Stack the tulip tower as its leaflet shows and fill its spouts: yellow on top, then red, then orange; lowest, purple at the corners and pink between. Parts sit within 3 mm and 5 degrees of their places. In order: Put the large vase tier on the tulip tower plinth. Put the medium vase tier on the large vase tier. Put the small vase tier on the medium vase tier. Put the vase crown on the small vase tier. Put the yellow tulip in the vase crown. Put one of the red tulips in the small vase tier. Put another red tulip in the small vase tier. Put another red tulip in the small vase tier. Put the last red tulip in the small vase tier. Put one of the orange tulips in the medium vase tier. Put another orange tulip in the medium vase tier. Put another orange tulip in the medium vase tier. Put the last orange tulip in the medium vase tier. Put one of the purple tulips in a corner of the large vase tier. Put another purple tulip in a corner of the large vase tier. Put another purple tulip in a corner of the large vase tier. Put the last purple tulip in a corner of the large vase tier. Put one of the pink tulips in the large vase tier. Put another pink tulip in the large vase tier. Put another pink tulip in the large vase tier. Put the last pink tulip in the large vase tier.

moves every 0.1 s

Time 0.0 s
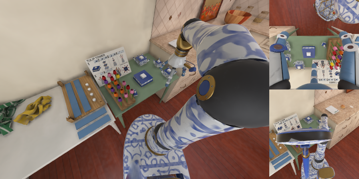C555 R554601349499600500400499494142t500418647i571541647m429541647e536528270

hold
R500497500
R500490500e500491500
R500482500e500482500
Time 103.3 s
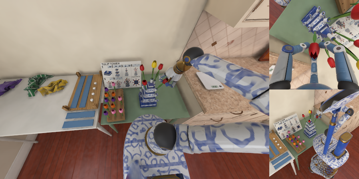C555 R551617350487596527462470588031t500477646i520512646m479512646e594554260

Rt500498500i502501500m499501500
R500497499t500497500i502501500m498501500
R501489498t500492500i507504500m493504500
R503480496t500492500e502502495
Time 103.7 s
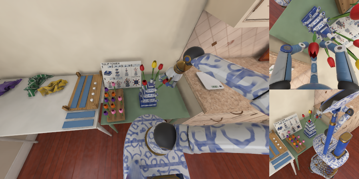C555 R551615350488596527462471588038t500473646i524513646m476514646e594554259

R501473493t500494501e500501494
R495469493500502500500m498501501e494495495
R479469493499505500500i501501501e485485500
R463471494499508500500e477478505
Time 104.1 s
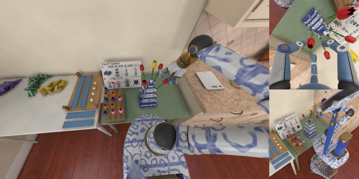C555 R547602347488596527465471589050t500467647i528516646m471517647e591551257

R454475495498509499500e471474509
R450481496498510500500e467474511
R448489499498511500500e464475512
R447498501498512500500e460476514
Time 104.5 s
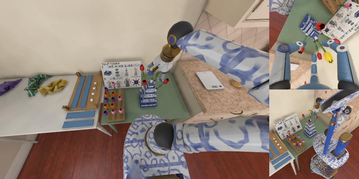C555 R527594345494596526479473594050t500467647i529517647m471516647e577540262

R448508503498513500500e457478515
R450517505498513501500e454480515
R453526507499513501500e451483515
R456531508499513501500
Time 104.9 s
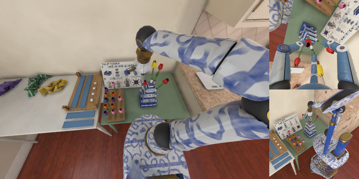C555 R506600347500597524498476597050t500467647i529517647m471516647e556531268

R458533508498513501500
R460534508498512500500
R461535508499512500500
R461536508499513501500
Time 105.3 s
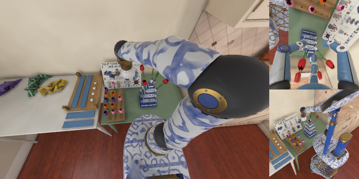C555 R488615350505598521516479596050t500467647i529517647m471516647e530528274

R461536507499513501500
R461536506499512500500
R461536506499512500500
R461536506499512501500
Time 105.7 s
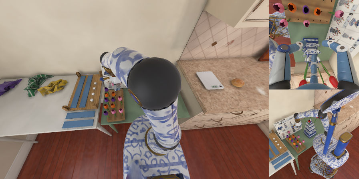C555 R471631353510598517534481592050t500467647i529517647m471516647e504534280

R462537506499512501500
R463537506499512501500e453529511
R465536505499512501500e458530511
R468534505499510501500
